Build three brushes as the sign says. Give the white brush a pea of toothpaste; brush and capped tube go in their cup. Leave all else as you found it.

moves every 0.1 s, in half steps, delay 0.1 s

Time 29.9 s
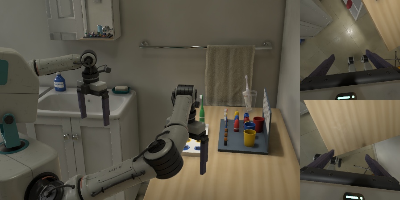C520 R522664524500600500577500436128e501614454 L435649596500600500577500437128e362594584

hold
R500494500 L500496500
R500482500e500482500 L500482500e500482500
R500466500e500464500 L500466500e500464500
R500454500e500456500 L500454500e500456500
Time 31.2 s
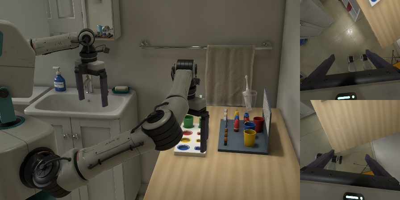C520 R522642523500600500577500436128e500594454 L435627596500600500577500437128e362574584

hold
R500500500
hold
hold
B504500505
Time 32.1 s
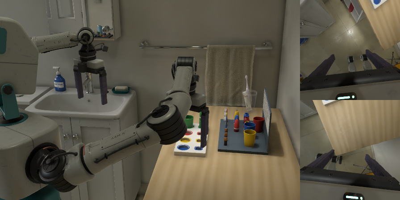C520 R524642534500600500580500440128e505593464 L433627603500600501580500440128e360572588

B552503558
B558503565
B562504571
R500502503 L498502501 B564505574
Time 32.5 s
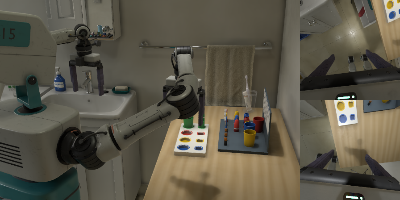C520 R525642578500600500589500455128e519593506 L424627630500600500589500455128e355572602

B564505574
B563504572
B560504568
B555503562
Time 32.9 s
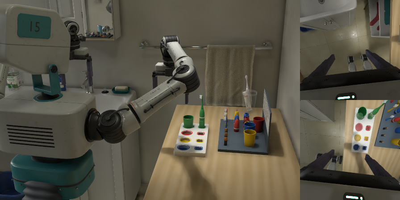C520 R515643634500600500597500476128e526593562 L405628662500600500597500477128e344572619

R499498498 L499498498 B547503555
B539502545
B530501534
R503498497 L503498497 B519500522
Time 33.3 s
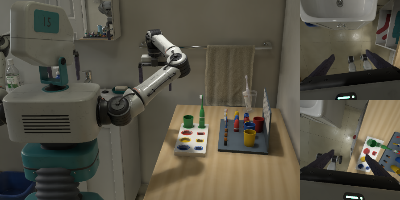C520 R499643674500600499600500493128e523593605 L386628682500600500600500494128e333572629

B508500510
R503498495 L503498497 B505500497
B511500484
B522499471
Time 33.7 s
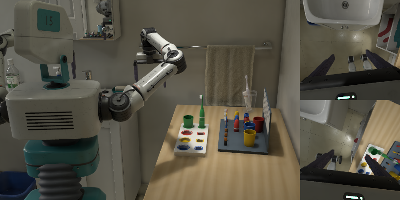C520 R496642683500600500600500497128e521593615 L382627687500600500600500497128e332572633

R503504503 B532499460
L503502503 B541498449
R502500499 L503500500 B547498440
B552497434
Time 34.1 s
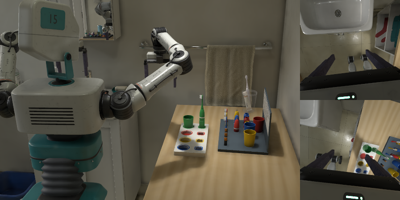C520 R511642684500600500599500485128e528593613 L398627701500600500599500486128e342573654

B556496429
R502500499 L503500500 B558496426
B558496426
B556496428
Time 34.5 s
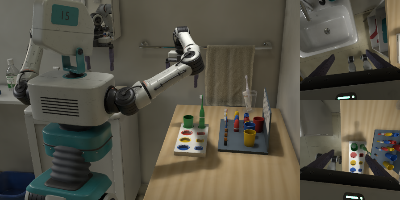C520 R538643682500600500593500464128e540593609 L433628724500600500593500464128e367573689

B552496432
R500500500 B547497438
B541498447
L497498500 B533499458
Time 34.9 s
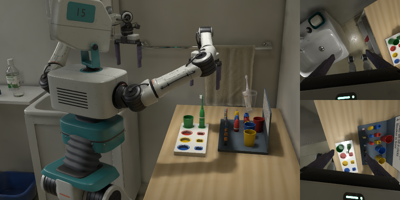C520 R564643674500600500584500445128e550593602 L470628737500600500584500446128e398573717

R498498501 B524499469
L496498498 B514500481
B505500492
R496498501 L496498501 B500500496
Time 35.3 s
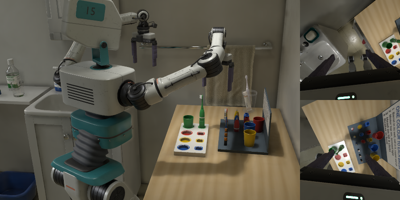C520 R576643669500600500578500437128e555593599 L488628741499600500578500437128e415573729

B499500491
B500500484
L502502499 B501500477
R503500497 B501500471
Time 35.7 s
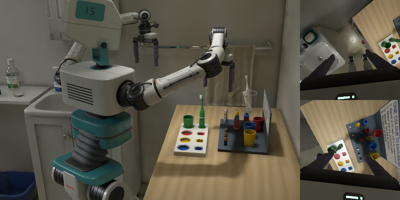C520 R576642665500600500576500435128e554593596 L491627739500600500576500435128e417573729

L502500499 B500500464
R500500497 B500500459
B500500453
B500500448
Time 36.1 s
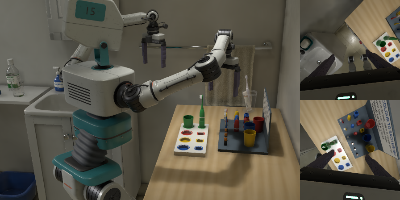C520 R580642649500600500568500427128e550593582 L503627732500600500569500427128e428573730

B500500443
B500500439
L502500499 B500500435
B500500431
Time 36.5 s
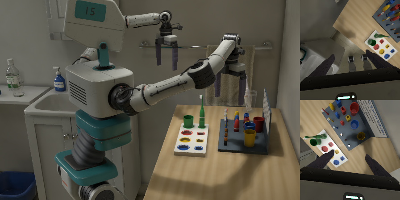C520 R581642622500600500555500416128e540593562 L520628718500600500555500416128e446573728

B500500427
R500500497 B500500424
B500500422
B500500420
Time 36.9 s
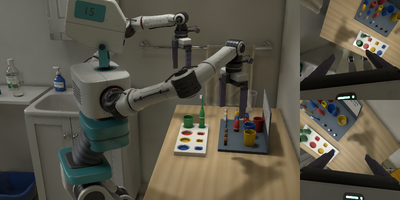C520 R576643588500600500534500406128e522593539 L537628695500600500535500406128e468573721

B500500419
B500500418
B500500417
B500500417
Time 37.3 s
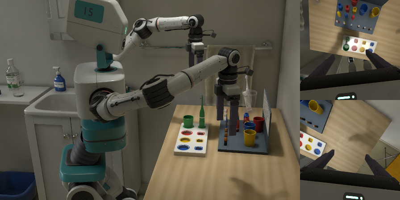C520 R561643552500600500510500400128e497593518 L551628666500600500510500401128e490573709

B500500418
B500500419
B500500421
B500500423
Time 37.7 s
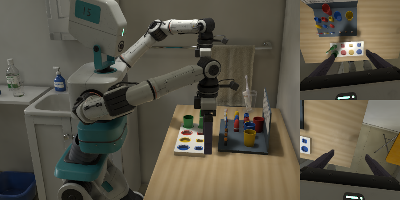C520 R537643521500600500484500401128e466593504 L556628633500600500485500401128e509573690

B500500426
B500500429
B500500433
B500500436
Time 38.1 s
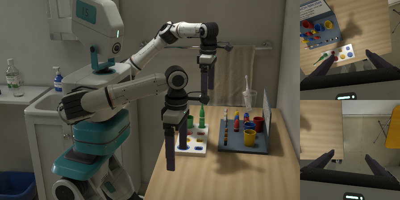C520 R510643499500600500462500408128e437593499 L554628604500600500462500407128e521573670

R501500502 B500500441
B500500446
B500500451
B500500456
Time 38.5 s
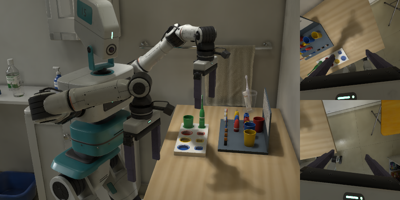C520 R484643486500600500445500416128e413593500 L547628581500600500446500416128e527573653

B500500461
R501500502 L501500502 B500500467
B500500474
B500500481
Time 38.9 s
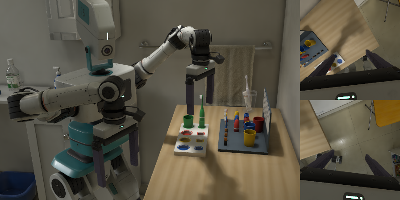C520 R466643481500600500435500424128e397593503 L540628567500600500436500423128e529573640

L501500502 B500500487
R503500500 B500500493
hold
hold
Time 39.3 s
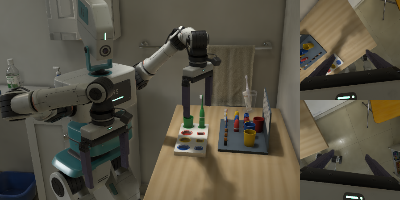C520 R460643479500600500432500426128e392593504 L538628562500600500433500426128e530573636

hold
hold
L513506521500482500500
L530514543500462500500
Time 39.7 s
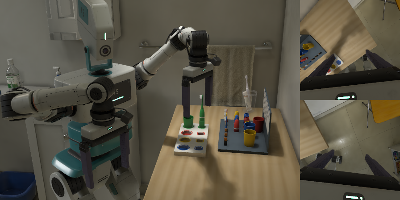C520 R461643479500600500432500426128e392593504 L538628563500600500433500426128e530573636

L544522565500446500500
L550526579500436500500e520494578
L555528585500430500500
L555528585500428500460e527514580
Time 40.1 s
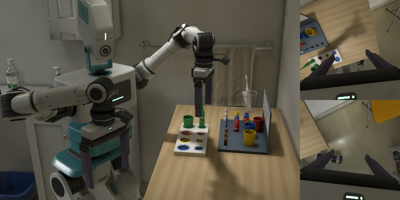C520 R461643479500600500432500426128e392593504 L546632576500600500466500406128e534572650

L556528586500426500460e537534579
L558528585501426502460e529536576
L556528586501428502500e523538573
L555526585502428499460e518536572
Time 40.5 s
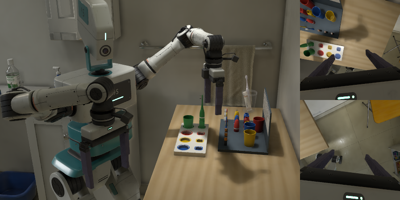C520 R461643479500600500432500426128e392593504 L559638595500600500521500402122e541577668

L555528585502428499460e515542569
L556528586500428500460e511544565
L558528585500428500477e508550562
L555528585502428499500e506546553
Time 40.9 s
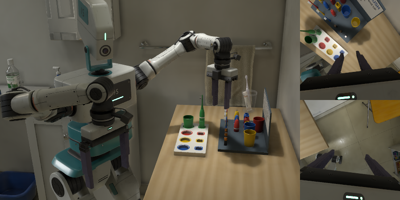C520 R461643479500600500432500426128e392593504 L571645614500600499570500429042e544587684

L555528585503428500500
L558528585500428500500
L558528585500428500500e497542542
L555528585502428499500e497542537
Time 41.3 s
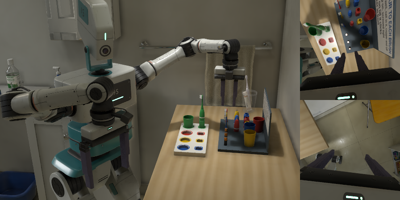C520 R461642479500600500432500426128e392593504 L584651633500600499597500477039e544596696

L555528585502428499500e496538532
L555528585500428500500e497536527
L556530586500428500500
L558528585502428499500
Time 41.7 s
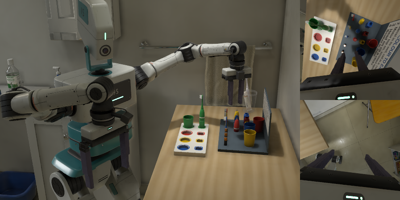C520 R460642479500600500432500426128e392593504 L596657652500600499595501532039e543606704

L556528583503428500500
L555528585502428499500
L556530586502428499500
L554532580502432499500
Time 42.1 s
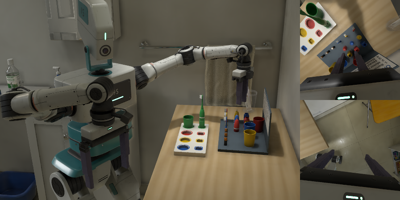C520 R461643479500600500432500426128e392593504 L609664671500600500563501578039e543609706

L542536561502448499500
L528540539502466499500
L517532520502482499500e502516496
L507520508500492497500e501516504
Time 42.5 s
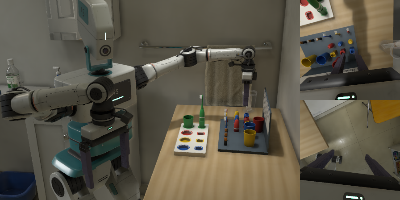C520 R461643479500600500432500426128e392593504 L618672686499600500526500597039e545611703

L503510503e500510506
L502504499
hold
hold
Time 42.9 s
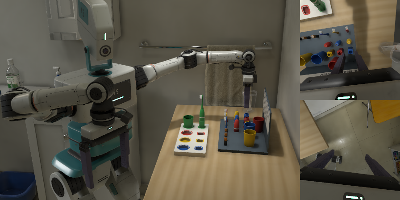C520 R460642479500600500432500426128e392593504 L619675687500600500523500597039e545613703

hold
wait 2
L504522502501500502500
L508546503
L507564502
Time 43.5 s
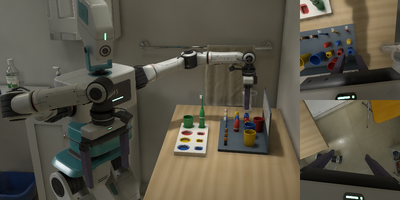C520 R460643479500600500432500426128e392593504 L619678687500600500523500597039e546614703

L503570500
L500562500
L500546500
L500524500
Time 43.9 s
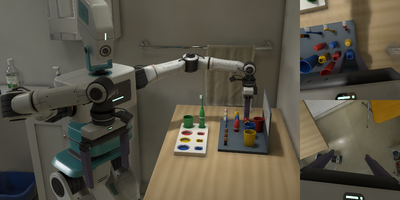C520 R461642479500600500432500426128e392593504 L620692687500600501523499597039e547618702

hold
hold
L500500500498500501483
L500500500
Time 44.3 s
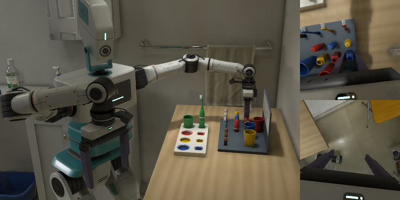C520 R460643479500600500432500426128e392593504 L620694687500600500523500597039e547618702

hold
hold
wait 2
L500500500502500499492
hold
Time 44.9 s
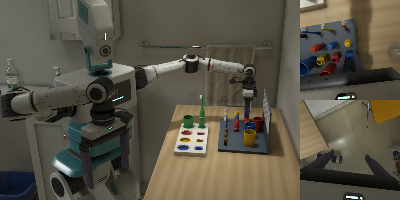C520 R461643479500600500432500426128e392593504 L620694687499600500523500597026e547618701

hold
L500470500498500501504
L499438498498502501500
L487414488500508500500
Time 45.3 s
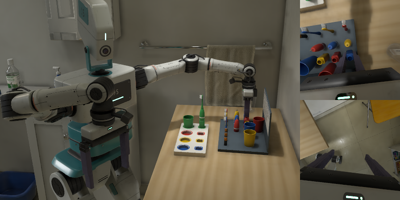C520 R461643479500600500432500426128e392593504 L620692687499600500523500597026e547618702

L472406474500516500500
L449418454500530500500
L431442436501542502500
L422468425501548502500
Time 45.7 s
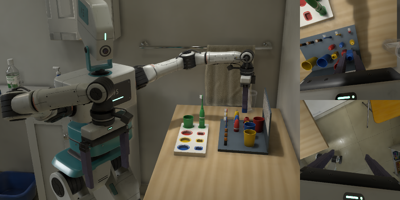C520 R460643479500600500432500426128e392593504 L614673681500600500536500593026e543615707

L415488420500550503500
L414500419500552503500e489506515
L412504417498552501500e494500508
L412514417498552504500e498498501
